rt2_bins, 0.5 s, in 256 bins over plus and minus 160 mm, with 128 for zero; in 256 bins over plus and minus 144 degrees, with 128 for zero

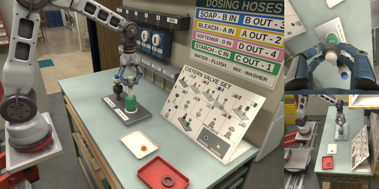R 777 -56 204, 0 0 -100, -94 35 0, 34, tips 19 -26 146, 18 24 146, -18 24 146, -18 -25 146. Camera 350 -830 621, 47 73 -49, 84 -54 0

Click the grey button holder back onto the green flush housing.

0 127 129 124 128 128 128 217 128 128 128 128 128 128 128 128 128 128 128 128
